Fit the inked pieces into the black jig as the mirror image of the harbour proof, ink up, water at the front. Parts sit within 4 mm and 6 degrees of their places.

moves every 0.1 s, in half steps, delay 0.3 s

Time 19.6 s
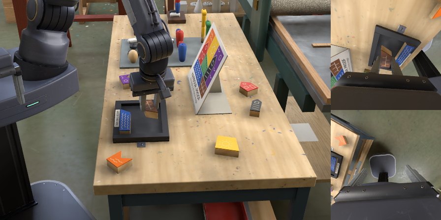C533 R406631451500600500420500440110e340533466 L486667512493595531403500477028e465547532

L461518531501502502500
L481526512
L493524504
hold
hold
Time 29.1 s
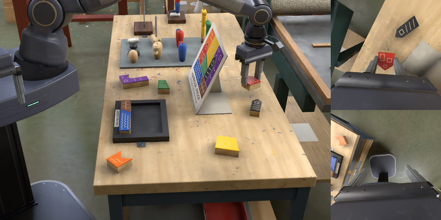C533 R406631451500600500420500440110e340533465 L569671554500600500414500450044e496584556

L464436386500574500500
L440448396500578500500
L419460407500580500500
L398474422500580500500
L384486438500580500500
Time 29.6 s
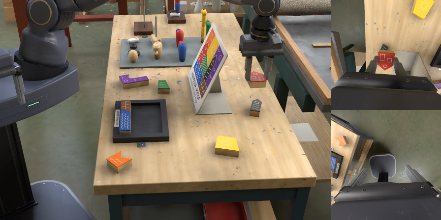C533 R406631451500600500420500440110e340533466 L565653525500600500400500499044e492576544

L377500457498578501500
L373508466498580501500
L368518474500580500500
L370524480501578502500
L368530488501574502500
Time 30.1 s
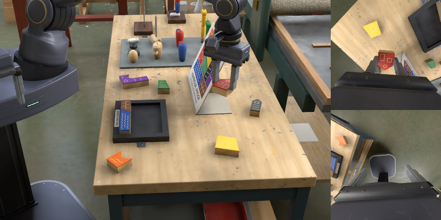C533 R406631451500600500420500440110e340533466 L536650508500600500426500567044e478556544

L367536491501566502500
L369542494500550500500
L379544495498534501500
L398544500499518503500
L420542500501508502500
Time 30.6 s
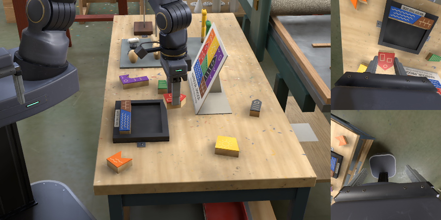C533 R406631451500600500420500440110e340533465 L502658504501600500483500599044e468546549

L452538502
L479530501
L494518501
hold
hold
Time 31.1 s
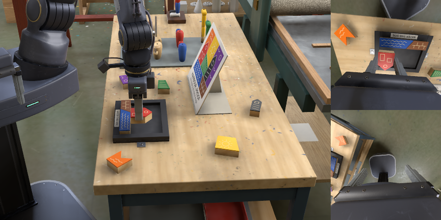C533 R406631451500600500420500440110e340533465 L481669503500600500496500600044e466545544

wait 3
L501498502
hold
hold
L498500501
hold
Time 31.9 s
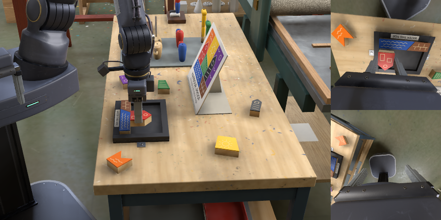C533 R406631451500600500420500440110e340533466 L481671503500600500495500600044e467546543

hold
L498504501
L497508499
L497512499
L498512501
L498512501
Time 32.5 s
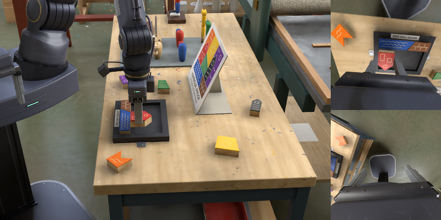C533 R406631451500600500420500440110e340533465 L481672503500600500495500600044e467546543

L498512501
L498514501
L498516501
L496516500
L494516499
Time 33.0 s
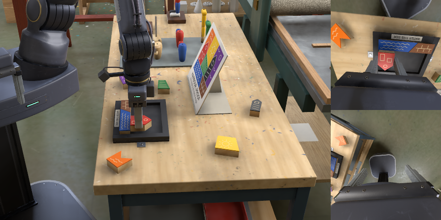C533 R406631451500600500420500440110e340533465 L481675503500600500495500600044e469548540

L494510499
hold
hold
L498500501500498500535
hold
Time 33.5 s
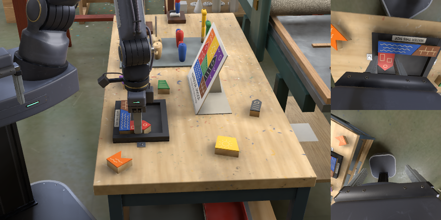C533 R406631451500600500420500440110e340533466 L480679503500600500495500600044e471550537

hold
hold
hold
hold
L498494501
L498478501
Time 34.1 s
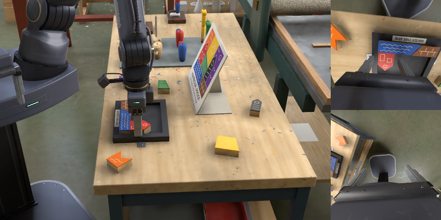C533 R406631451500600500420500440110e340534465 L480679503500600500495500600077e471551536

L499460506500498500500
L505446523499486498500
L509442541500468500500
L512452554500448500500
L512468554500432500500
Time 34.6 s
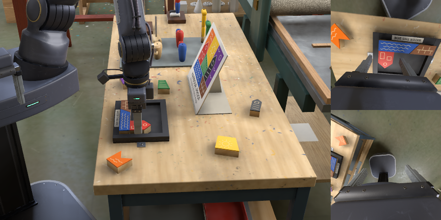C533 R406631451500600500420500440110e340533466 L480675503500600500494500600079e469548540

L513482551500422500500
L510488546500422500500
L509490544500422500500
L510490543500422500500
L510492543500422500500
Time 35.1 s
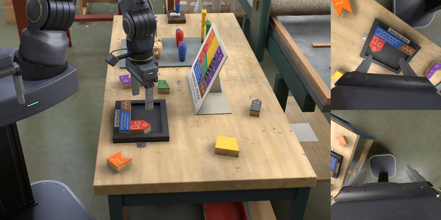C533 R406631451500600500420500440110e340533465 L484665516500600500447500585079e461541552

L509492541500424500500
L509492541500424500500
L510492543500422500500
L509494544500424500500
L508496542500424500500
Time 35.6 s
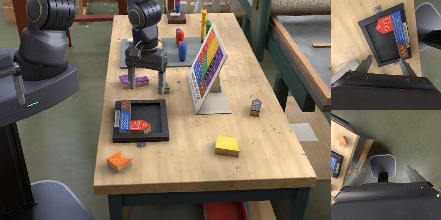C533 R406631451500600500420500440110e340534465 L487663527500600499404500529079e456538557

L509496541501424502500
L510496543501422502500e492496498
L511496545502422499500
L510496543502422499500
L509496544500424500500
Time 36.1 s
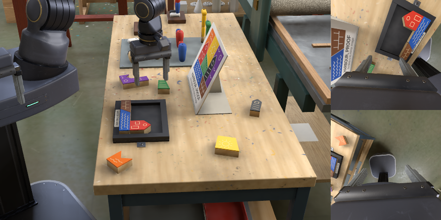C533 R406631451500600500420500440110e340534465 L490662538500600499409500460079e454537560

L511498548500422500500
L511500552500426500500
L514504560500432500500
L516514563500452500500
L515526562500470500500
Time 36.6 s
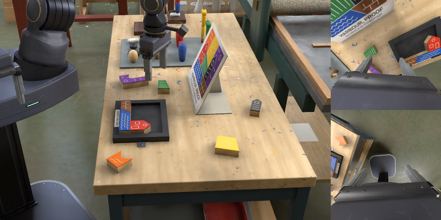C533 R406631451500600500420500440110e340534465 L493661550500600500458500409079e452536560

L508532540502486499500
L502528515
L498516504
hold
hold
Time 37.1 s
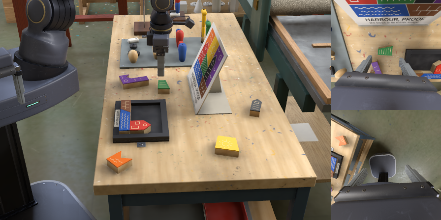C533 R406631451500600500420500440110e340534465 L497666564500600500497500400079e458539560

hold
L497516499
L497534499
L498546501500498500500
L498544501
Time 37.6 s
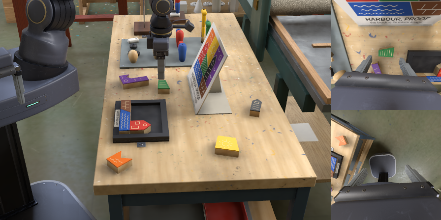C533 R406631451500600500420500440110e340534465 L497668565500600500497500400079e460541559

L497536502
L498524501
L498510501
hold
hold
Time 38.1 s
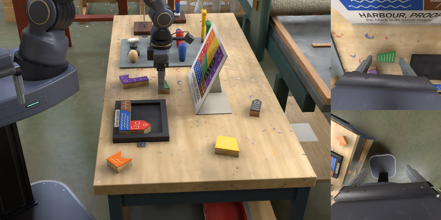C533 R406631451500600500420500440110e340534465 L497679565500600500497500400079e470547557

hold
L497498499500500500467
hold
hold
hold
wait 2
